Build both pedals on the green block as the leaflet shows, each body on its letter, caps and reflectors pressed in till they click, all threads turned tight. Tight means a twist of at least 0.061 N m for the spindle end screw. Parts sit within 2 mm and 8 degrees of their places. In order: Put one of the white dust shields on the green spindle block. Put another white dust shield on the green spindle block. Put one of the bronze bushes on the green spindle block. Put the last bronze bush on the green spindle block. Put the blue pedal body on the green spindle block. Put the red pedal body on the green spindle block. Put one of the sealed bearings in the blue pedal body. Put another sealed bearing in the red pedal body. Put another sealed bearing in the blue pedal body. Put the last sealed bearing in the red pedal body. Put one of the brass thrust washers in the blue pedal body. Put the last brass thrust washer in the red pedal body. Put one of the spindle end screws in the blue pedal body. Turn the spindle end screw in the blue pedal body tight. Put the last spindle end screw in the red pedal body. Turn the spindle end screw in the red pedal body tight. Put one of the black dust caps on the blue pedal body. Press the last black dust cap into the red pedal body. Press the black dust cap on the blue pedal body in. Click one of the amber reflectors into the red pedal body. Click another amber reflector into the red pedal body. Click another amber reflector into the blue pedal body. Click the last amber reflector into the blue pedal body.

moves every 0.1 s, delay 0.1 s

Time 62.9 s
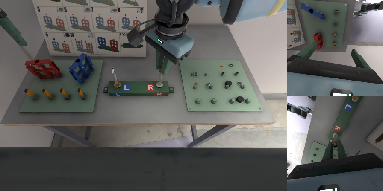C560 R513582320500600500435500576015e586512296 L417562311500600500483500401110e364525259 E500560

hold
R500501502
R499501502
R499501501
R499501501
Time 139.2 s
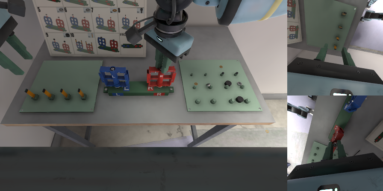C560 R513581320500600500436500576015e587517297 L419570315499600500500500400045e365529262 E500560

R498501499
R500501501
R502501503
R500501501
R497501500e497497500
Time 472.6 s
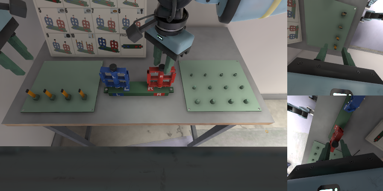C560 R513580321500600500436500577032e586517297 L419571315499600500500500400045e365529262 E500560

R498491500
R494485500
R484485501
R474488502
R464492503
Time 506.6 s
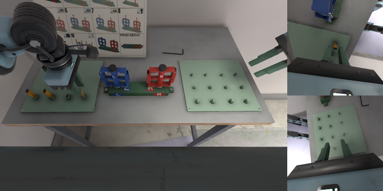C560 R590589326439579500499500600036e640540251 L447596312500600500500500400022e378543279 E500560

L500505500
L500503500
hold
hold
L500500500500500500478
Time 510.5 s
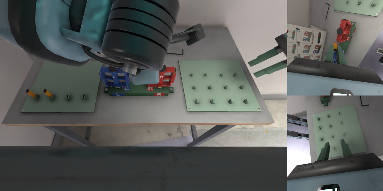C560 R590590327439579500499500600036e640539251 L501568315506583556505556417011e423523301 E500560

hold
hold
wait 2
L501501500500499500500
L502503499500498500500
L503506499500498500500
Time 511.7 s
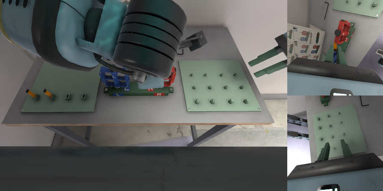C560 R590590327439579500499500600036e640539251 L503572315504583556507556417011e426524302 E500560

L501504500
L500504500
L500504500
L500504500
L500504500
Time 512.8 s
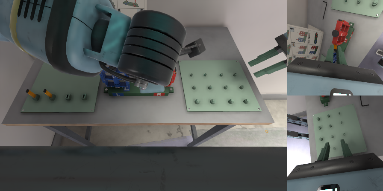C560 R590590327439579500499500600036e640539251 L504575315504583556507555417011e427526303 E500560

L500499502488501500500
L500499503486501500500
L500499504484501501500
L500500504484501502500
L500501505484501502500
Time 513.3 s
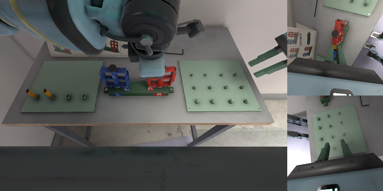C560 R590590327439579500499500600036e640539251 L504574316504594534505533406011e425528303 E500560

L500501505484501501500
L500502505484500501500
L500503504485500502500
L500504504488500502500
L500503503492500501500
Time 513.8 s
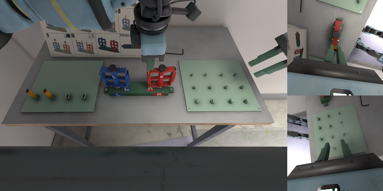C560 R590590327439579500499500600036e640539251 L504574319501600505504505400011e428531303 E500560

L500502501496500501500
hold
L500500500
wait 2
L500502501500501500500
L500505502
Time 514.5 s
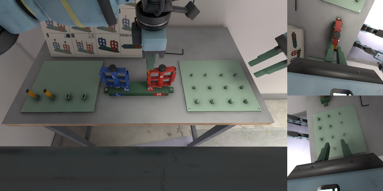C560 R590590327439579500499500600036e640539251 L504575319500600500504500400011e430532303 E500560

L499508502500502500500
L499509502500502500500
L499508502
L499506501
hold
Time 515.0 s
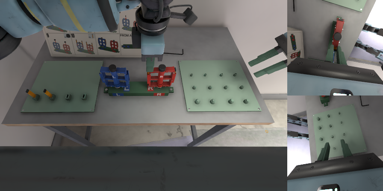C560 R590590327439579500499500600036e640539251 L504579320500600500501500400011e429534304 E500560

L500501500500500500510
L500500500500500500507
hold
L500500500
hold
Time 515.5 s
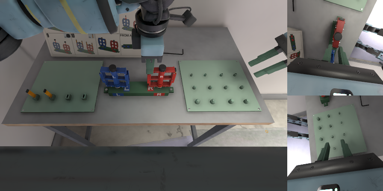C560 R590590327439579500499500600036e640539251 L504580320501600500501500400021e429534304 E500560

L500496500
L500492500
L500490500
L500491500500500501482
L499495500
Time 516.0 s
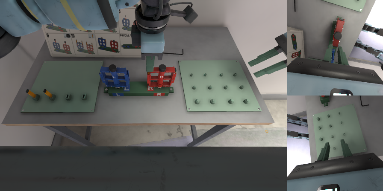C560 R590590327439579500499500600036e640539251 L504577320501600500501500400018e429533304 E500560

L497498500
L494500500
L493501500
L495503500
L498506500
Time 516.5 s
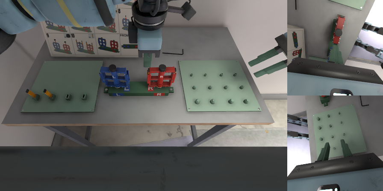C560 R590590327439579500499500600036e640539251 L502576320500600500501500400000e428532303 E500560

L500509500
L500511500
L500511500
L499511500
L500509500
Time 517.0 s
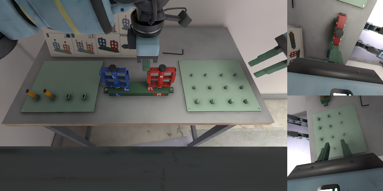C560 R590590327439579500499500600036e640539251 L501580320500600500501500400000e427535303 E500560

L500511500
hold
hold
hold
L500507500
L500502500
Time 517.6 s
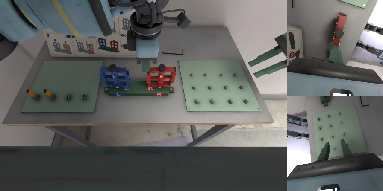C560 R590590327439579500499500600036e640539252 L501581321501600501501501400000e427535304 E500560

L500495500e501493500
L497487500500501500522
L488483499
L477486498500500500500
L464492496
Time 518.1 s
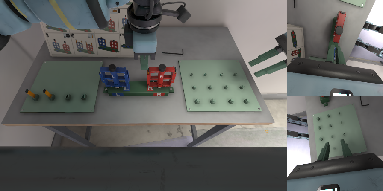C560 R590589326439579500499500600036e640539251 L499576320500600500500500400014e424532303 E500560

L454496495
L449498495
L448499495
L448502495
L449506495
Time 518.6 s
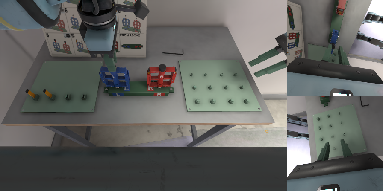C560 R590589326439579500499500600036e640539251 L475574318500600501501501400022e402532296 E500560

L450510495e459506474
L450512494e459505470
L451514494
L451516495499500501500
L451516495
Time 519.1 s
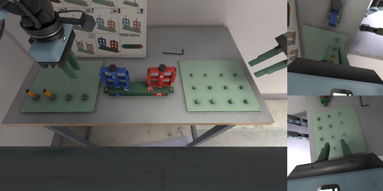C560 R590590327439579500499500600036e640539251 L447579315500600501501501400022e379536281 E500560

L451516495
L454516495
L459515496
L471513497
L482511498
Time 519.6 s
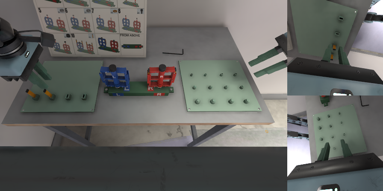C560 R590590326439579500499500600036e640539251 L422588312500600500500500400022e364540263 E500560

L492509499
L498506500
hold
hold
hold
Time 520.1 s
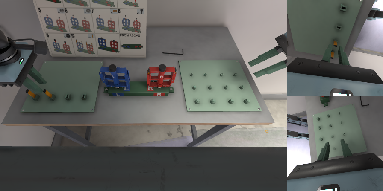C560 R590590326439579500499500600036e640539251 L418592312500600500501500400022e362542259 E500560

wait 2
L500503500
L500505500
L500507500
L500508501
L501509501e500500500
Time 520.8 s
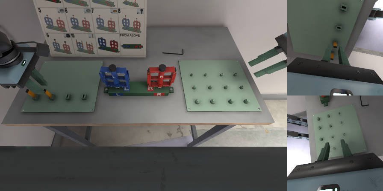C560 R590590326439579500499500600036e640539251 L418594312500600500501500400022e362542259 E500560

L501508500e500500500
L500507500e499500499
L500506500
L500504500
hold
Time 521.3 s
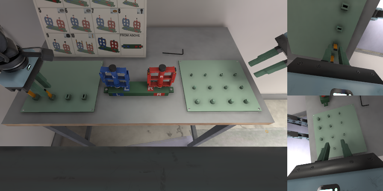C560 R590590327439579500499500600036e640539251 L418598312500600500501500400022e363543259 E500560

L500501500
L500501500500500499478
hold
L500500500500500500500
hold
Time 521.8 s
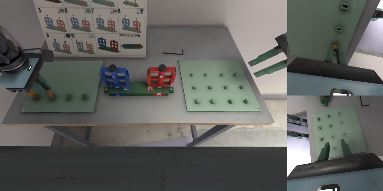C560 R590590327439579500499500600036e640539251 L418599312500600500501500400011e362543259 E500560

hold
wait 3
L500497500
L500493500
L500488500
L500485501
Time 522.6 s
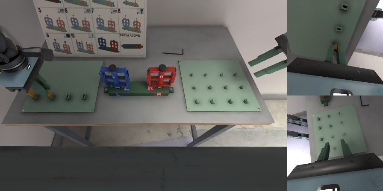C560 R590590326439579500499500600036e640539251 L418597312500600500501500400011e362543259 E500560

L504484501501500500500
L510484500502500500500
L521482500505501501500
L531480501508501501500
L539477501510501501500
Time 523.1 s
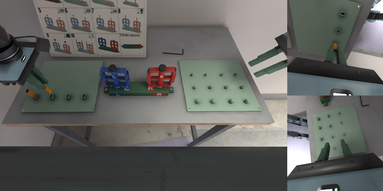C560 R590590327439579500499500600036e640539251 L423588312500600504500504400011e364540261 E500560

L543475501510501501500e517488527
L544474502510501501500
L543474502511501501500
L544474501511501501500
L544476500511501501500
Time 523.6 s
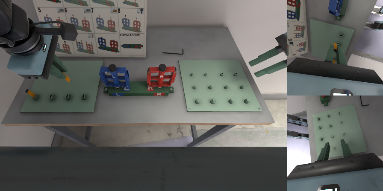C560 R590589326439579500499500600036e640539251 L445575312497597523498523403011e374534276 E500560

L546481500511501501500
L547486501511501501500e541483529
L549492501511501501500e546479527
L550496501511501500500e549477522
L547500500510502500500e547482518
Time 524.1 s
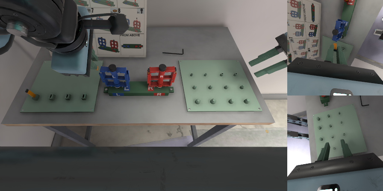C560 R590589326439579500499500600036e640539251 L470566313496590542496542410011e396525292 E500560

L541502500509502500500e543485513
L529504501507501500500e532486507
L516506501505500500500e518490503
L505506502e506497501
L500504502
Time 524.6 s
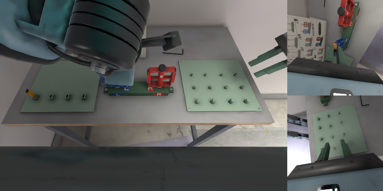C560 R590590326439579499499500600036e640539251 L489567313496583556494555417011e416517299 E500560

L499502501
L499502500
L500501500
hold
L500500500
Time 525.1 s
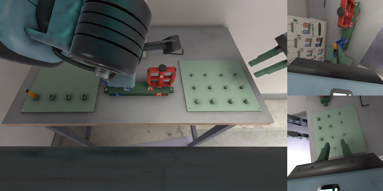C560 R590590327439579500499500600036e640539251 L489569314496583556494556417011e416518299 E500560

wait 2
L499502500500502500500
L498504501500503500500
L498506501500502499500
L498507501500502499500
L498506500
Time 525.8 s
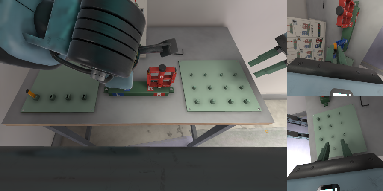C560 R590590327439579500499500600036e640539251 L488571314498583556492556417011e414519299 E500560

L497505500
L497505500
L498504501
L499504501
L499504500
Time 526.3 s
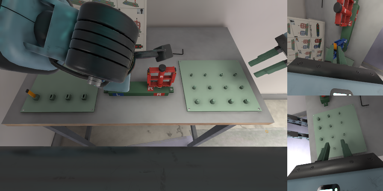C560 R590590327439579500499500600036e640539251 L487573314499583556491556417011e412521299 E500560

L499505500
L500504500
L500503500
L500502500
L500502500
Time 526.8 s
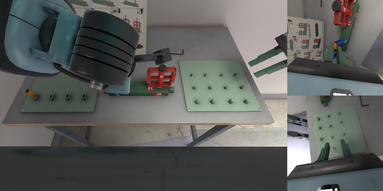C560 R590590327439579500499500600036e640539251 L487575314499583556491556417011e413522299 E500560

hold
hold
L500500500496500501500
L500499500492500501500
L500499501489499500500
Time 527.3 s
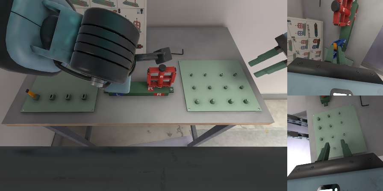C560 R590590327439579500499500600036e640539251 L487575314498585553491553416011e413522299 E500560

L500499503486499499500
L499499504484499499500
L499500504483499499500
L500500505484499500500
L500501505484499500500
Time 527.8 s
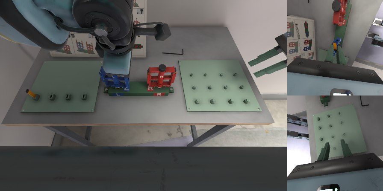C560 R590590327439579500499500600036e640539251 L487574316499596528493528404011e411524299 E500560

L500502505484500499500
L499503505484500499500
L499504504487500499500
L500503503492500499500
L500502501496500500500
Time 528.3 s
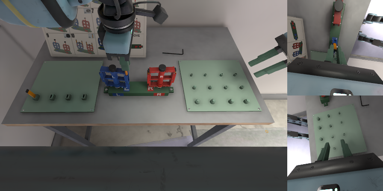C560 R590590326439579500499500600036e640539251 L487575318501600502493502400011e412528300 E500560

hold
hold
L499502501500498500500
L499505502500497500500e500499500
L499508504500495500500
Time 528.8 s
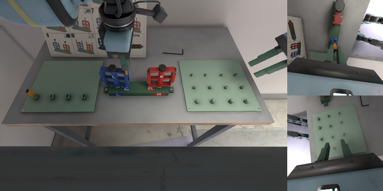C560 R590590327439579500499500600036e640539251 L487576319501600500495500400011e412529300 E500560

L499508505500495500500
L499507503500496500500
L499507501
hold
L499501500500500500510
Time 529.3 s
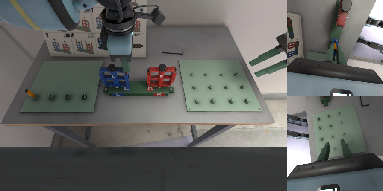C560 R590589326439579500499500600036e640539251 L487579320501600500501500400011e412529300 E500560

L499500500500500500507
hold
hold
hold
L501497501
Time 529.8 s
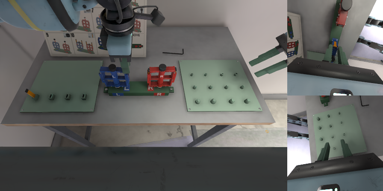C560 R590589326439579500499500600036e640539251 L487579320501600500501500400018e412529300 E500560

L501493501
L500490500
L500490499
L500493500
L501497500500500501482
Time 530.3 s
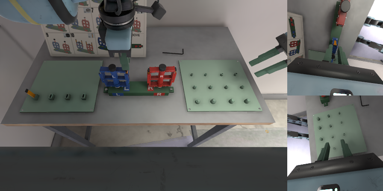C560 R590589326439579500499500600036e640539251 L487575320501600500501500400018e413528300 E500560

L504500500
L506501500
L505501500
L503502500501500500500
L502505500
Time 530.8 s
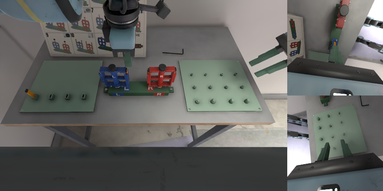C560 R590589326439579500499500600036e640539251 L489575320500600500501500400000e415527300 E500560

L501508500
L500510500
L500510500
L500510500
L500510500
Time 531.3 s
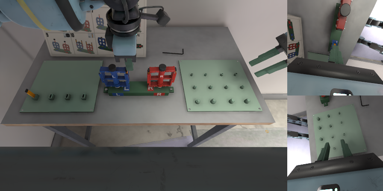C560 R590589326439579500499500600036e640539251 L489579320500600501501501400000e415529301 E500560

L500508500
L500506500
hold
hold
hold
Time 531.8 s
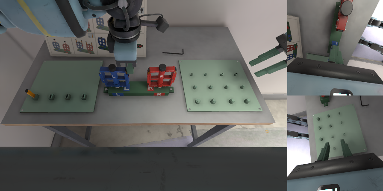C560 R590589326439579500499500600036e640539251 L489583320500600500501500400000e415531301 E500560

L500496500
L500493500
L500490500
L499489500
L499493500
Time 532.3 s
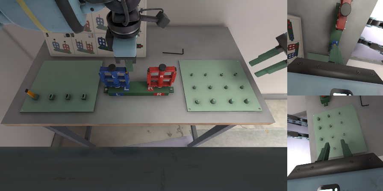C560 R590589326439579500499500600036e640539251 L489579320500600501500501400000e415530301 E500560

hold
L499503500
L499507500
L500509500
L500509500
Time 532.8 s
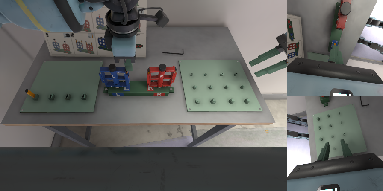C560 R590589326439579500499500600036e640539251 L489580320500600501500501400000e415530301 E500560

L499511500
L499512500
L499512500
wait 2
L499509500
L499505500
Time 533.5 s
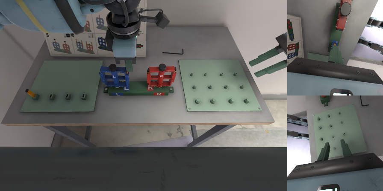C560 R590589326439579500499500600036e640539252 L489580321500600501500501400000e415530301 E500560

L499497500
L497490500499500500522
L492484500e494490497
L484484499e485489494
L472489497
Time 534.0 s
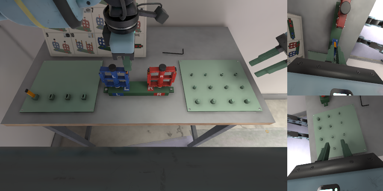C560 R590589326439579500499500600036e640539251 L487577320500600500500500400016e414528300 E500560

L461495496
L454499496
L452502495
L453506495
L453509496
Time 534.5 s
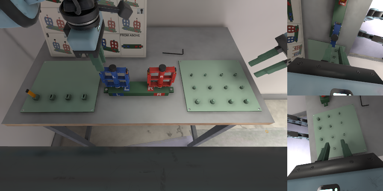C560 R590590326439579500499500600036e640539251 L467574318500600500500500400022e395528292 E500560

L453511496e464506473
L453511495e465504470
L453511495
L453511495
L453512495
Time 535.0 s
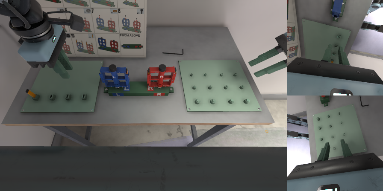C560 R590589327439579500499500600036e640539251 L441580316500600501500501400022e375532277 E500560

L453511496
L453511496
L454511495
L457511495
L462511496
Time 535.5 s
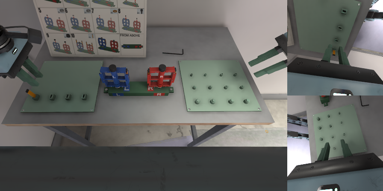C560 R590590327439579500499500600036e640539251 L416586313500600501500501400022e362537258 E500560

L474510498
L485510499
L494507500
L498505500
hold
